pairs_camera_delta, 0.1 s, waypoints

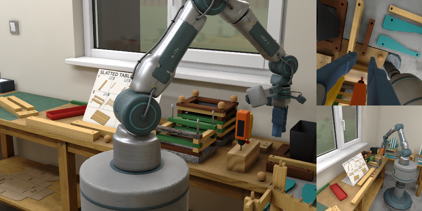R 429 99 1468, -1 97 26, -54 22 -81, 33. Base. Camera 647, 0 -96 -27

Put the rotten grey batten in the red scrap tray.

position x=-26 y=-51 z=-2 rotation rx=+0.1 ry=+0.6 rz=+0.5 | base forward=+0 left=-1 turn_left=+0.0
